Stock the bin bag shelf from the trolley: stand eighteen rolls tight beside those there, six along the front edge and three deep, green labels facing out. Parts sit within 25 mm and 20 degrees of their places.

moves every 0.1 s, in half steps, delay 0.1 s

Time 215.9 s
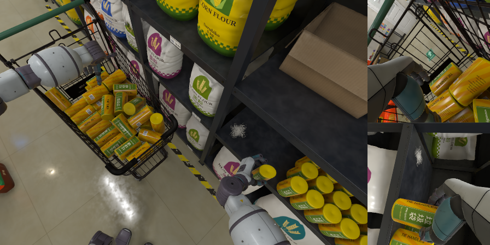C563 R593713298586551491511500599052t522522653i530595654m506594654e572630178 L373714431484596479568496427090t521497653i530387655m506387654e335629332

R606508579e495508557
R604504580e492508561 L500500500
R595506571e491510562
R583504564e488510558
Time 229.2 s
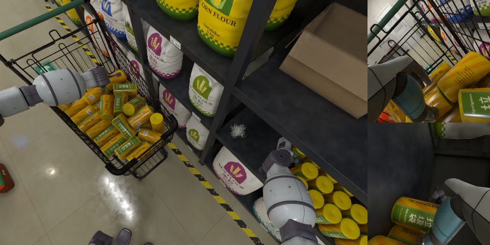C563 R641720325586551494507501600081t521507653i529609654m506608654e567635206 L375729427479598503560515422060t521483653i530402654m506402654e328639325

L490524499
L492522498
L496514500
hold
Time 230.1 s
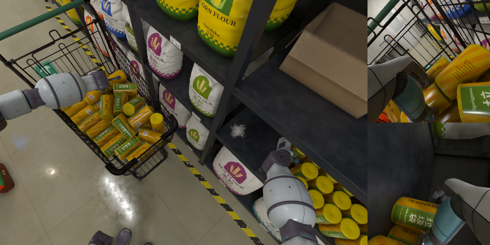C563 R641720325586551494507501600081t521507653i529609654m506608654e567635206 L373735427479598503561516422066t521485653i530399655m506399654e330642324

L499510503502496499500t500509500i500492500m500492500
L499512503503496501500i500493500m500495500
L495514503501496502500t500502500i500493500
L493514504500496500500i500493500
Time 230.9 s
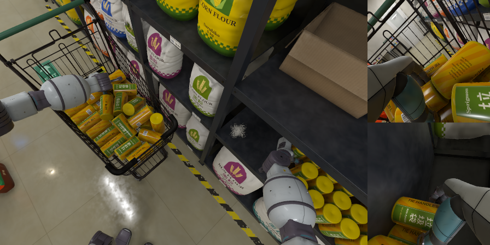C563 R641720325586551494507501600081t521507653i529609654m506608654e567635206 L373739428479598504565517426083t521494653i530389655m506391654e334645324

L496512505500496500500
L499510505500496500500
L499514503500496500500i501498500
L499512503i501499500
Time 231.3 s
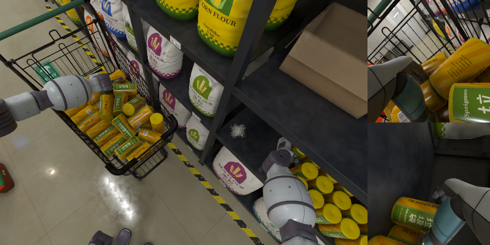C563 R641720325586551494507501600081t521507653i529609654m506608654e567635206 L372741429479598504567517428084t521494653i529388654m506391654e336645325

L498514501502496499500
L499512503i500500501
L498512501500496500500i500501501
L498512504500496500500
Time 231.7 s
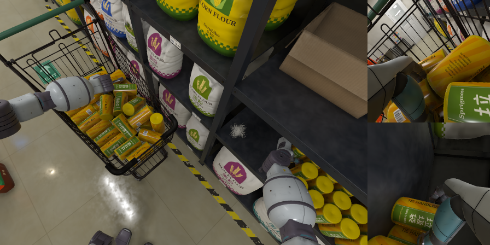C563 R641719325586551494507501600081t521507653i529609654m506608654e567635206 L372744429479598504569517430085t521495653i530388655m506391654e339646325

L498514504i500502500
L498516504501498502500
L498518501503496501500t502497500i500502499
L498516501
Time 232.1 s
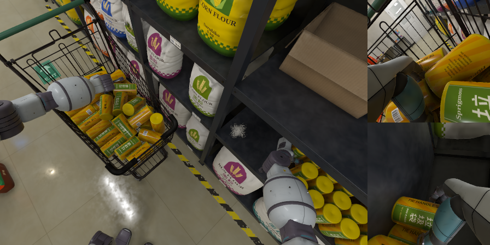C563 R641720325586551494507501600081t521507653i529609654m506608654e567635206 L372746430480598503571516431086t519497653i530390655m506391654e341647325

L497512502t504495501
hold
Lt505494501
hold
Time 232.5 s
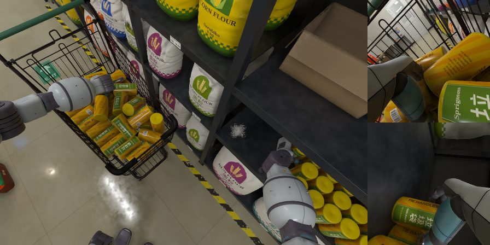C563 R641720325586551494507501600081t521507653i529609654m506608654e567635206 L372746430481598503571516432084t520495653i530391654m506391654e341648324

Li500499501
Lt505495501
Lt505495501
hold
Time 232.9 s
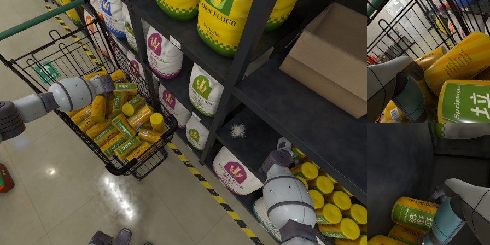C563 R641720325586551494507501600081t521507653i529609654m506608654e567635206 L372746430480598503571517432083t520494653i530390655m506391654e341648324

hold
Lt505496500
hold
Li500500499
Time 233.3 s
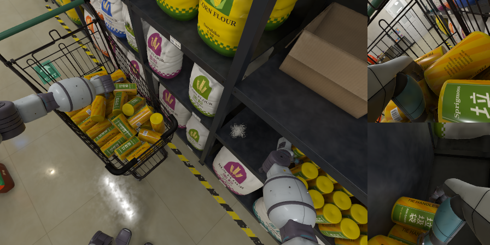C563 R641720325586551494507501600081t521507653i529609654m506608654e567635206 L372747430480598503571517432082t521493653i530390655m506391654e341648324

hold
hold
hold
Lt502496500i500503500m500502500
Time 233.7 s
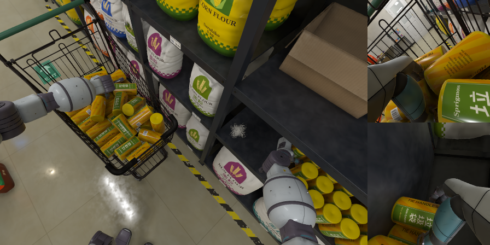C563 R641720325586551494507501600081t521507653i529609654m506608654e567635206 L372747430480598503571517432082t522493653i530391654m506391654e341648324

Lt500494500i500506500m500505500
Li500506500
Lt500494500i500506500m500505500
Li500506500m500505500
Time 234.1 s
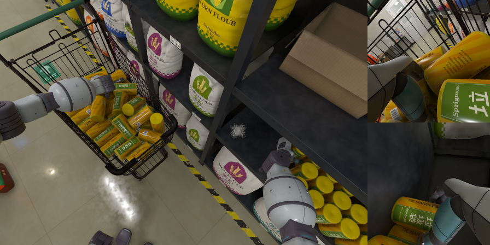C563 R641720325586551494507501600081t521507653i529609654m506608654e567635206 L372747430480598504571517432076t521492653i530396654m506395654e342648324

Lt501494500i500506500m500505500
Lt501494500i500505500m500505500
Lt501494500i500505500m500499500
Lt501493500i500505500
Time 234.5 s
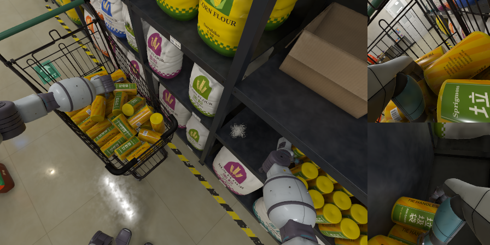C563 R641720325586551494507501600081t521507653i529609654m506608654e567635206 L372747430480598504571517432069t520491653i530403654m506400654e342648324

Li500500501m500498500
Lt501493500i500499500
Li500502500m500501500
Lt501485500i500509499m500504500
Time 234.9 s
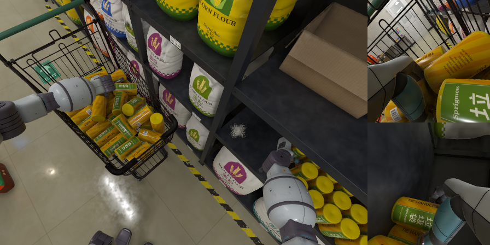C563 R641720325586551494507501600081t521507653i529609654m506608654e567635206 L372747430480598504571517432067t520489653i530403655m506398654e342648324

Lt502477499i500515498m500507499
Lt502474498i500515498m500507499
Lt503473497i499516497m500508499
Li499516497m500508499
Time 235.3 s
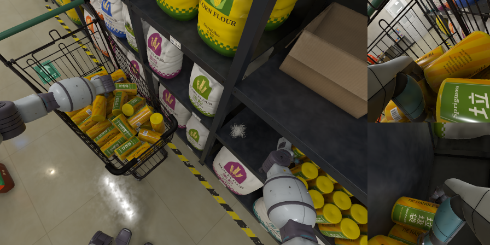C563 R641720325586551494507501600081t521507653i529609654m506608654e567635206 L373747430480598504571517432060t520485653i530407655m506402654e342648324

Lt503474497i499516497m500508499
Lt503475496i500516497m500508498
hold
hold
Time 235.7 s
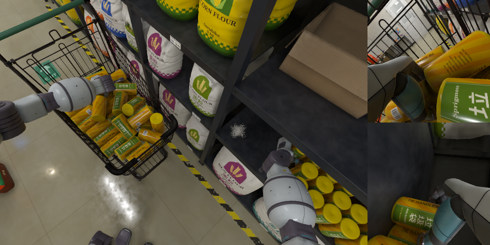C563 R641720325586551494507501600081t521507653i529609654m506608654e567635206 L372747430480598504571517432052t521481653i530410654m505405654e342648324

hold
R482492501 L497484502t502477496i500515497m501507499
R462484502 L498458501499500503500t502476496i499517497m501508499
R436474499e511484479 L504428502
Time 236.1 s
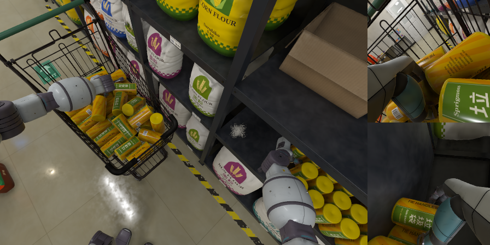C563 R638719326586551494506501600081t521507653i529609654m506608654e568635205 L372745430480598504571517432050t522479653i530411654m506406654e341647324

R419468490e513482471 L509406499500500500500e461458512
R400474467e515486451 L505386497e453450515
R392488441e515490435 L502376496499502503500t501477496i500516496m500510498e448450510
R388492427e513490432 L492378491505514509500t501486497i500509498m500509499e431448502
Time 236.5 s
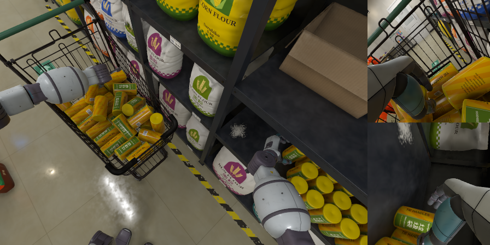C563 R620713321586551494506501600081t521507653i529609654m506608654e570632198 L373724430479598504571518432021t523460650i529426652m506412653e332639327

R387492426e509492438 L482388483513528513500t500492499i500507499m500507500e412446490
R389490429e505492446 L475404478516536518500t498514504i501490504m500497502
R429492456 L483442484511526514500t498513505i501491504m500498502
R476498484 L494482494t499508504i501496503m500502501
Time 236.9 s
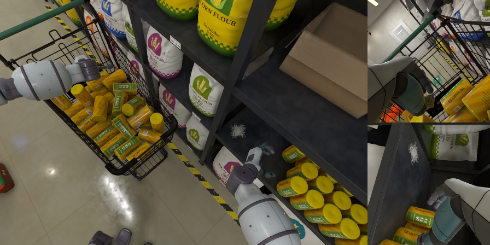C563 R596709305586551495506500600081t521507653i529609654m506608654e573629183 L369699427471594520553533422022t521462652i530424654m506416654e313627324

Lt500498501m500504500
Lt500494500i500505500m500505500
L500500500500500500500t500494500i500505500m500504500
Li500505500m500504500
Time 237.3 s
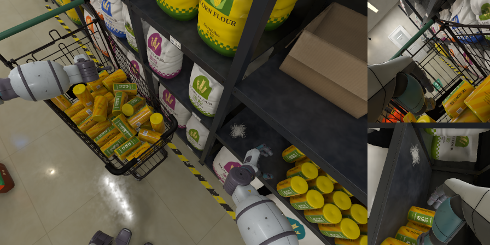C563 R597711306586551494506501600081t521507653i529609654m506608654e573629183 L370700427471594519552533421015t521460653i530427655m506421654e313627324

L499498498t500496500i500505500m500505500
R500500500 Lt500496500i500505500m500504500
Lt500496500i500505500m500504500
Lt500496500m500505500
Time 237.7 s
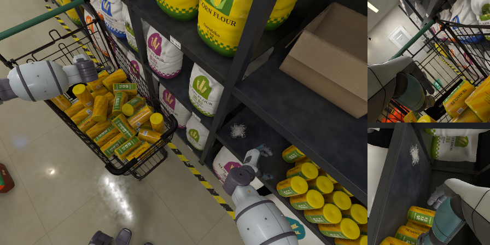C563 R596710305586551494507501600081t521507653i529609654m506608654e573629183 L369700427471594520552533421004t522455653i530433655m506426654e313627324

L499498498t500502500i500494500m500501500
L495480496499508498500t500506500i500488501m500496500
L491456494497516499500t500510500i500485501m500492500
L487428487495528499500t500511500i500488500m500490500
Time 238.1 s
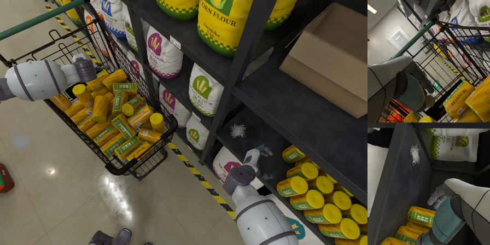C563 R597710306586551494507501600081t521507653i529609654m506608654e573629183 L369697426472594520549532419009t522457653i530427655m506426654e311626324

L485410483492536498500t500512500i500490499m500489500
L479406480491544496500t500512500i500490499m500489500e410426463
L478416478488552496500t500512500i500489500m500489500
L477432477487554494500t500512500i500488500m500489500
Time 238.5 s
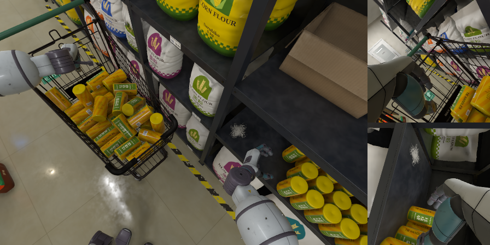C563 R597710305586551494507501600081t521507653i529609654m506608654e573629183 L365677422480595522520526405040t521472653i530412655m506411654e291610315

L477448477486554492500t500512500i500489500m500489500
L477468477484554493500t500511500i500489500m500489500
L478484478484556493500t500511500i500489500m500489500
L479502480483554491500t500511500i500489500m500489500
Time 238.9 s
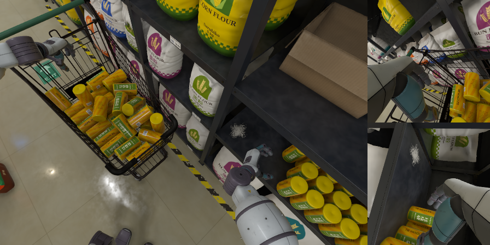C563 R596710305586551494507501600081t521507653i529609654m506608654e573629183 L362670417489598518487517402065t521485653i530399655m506399654e280602307

L477516481483552491500t500512500i500489500m500488500
L479534480483550491500t500511500i500490500m500490500
L478546483486548492500t500507500
L482562485486542492500
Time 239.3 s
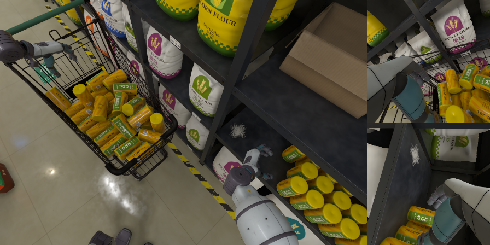C563 R596710305586551494507501600081t521507653i529609654m506608654e573629183 L358675412499600509451507413092t521498653i530386655m506386654e273597300

L483574487484538493500
L489572490487534494500e518520517
L490560492491526496500
L494538494493516497500
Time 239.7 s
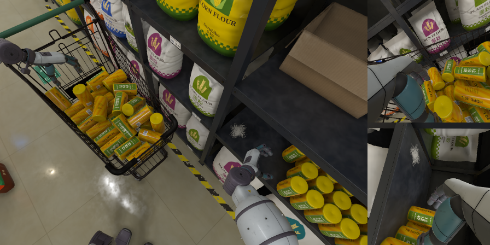C563 R596710306586551494507501600081t521507653i529609654m506608654e573629183 L355690409504600499429502430096t521500653i530384655m506384654e276600303

hold
L500502500
hold
hold
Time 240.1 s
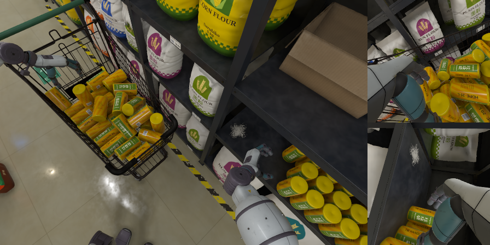C563 R597710305586551494507501600081t521507653i529609654m506608654e573629183 L354692409505600497427502432096t521500653i530384655m506384654e276602303

L501512502
L504530502501502502500
L507550503499502503500
L506568506498502501500
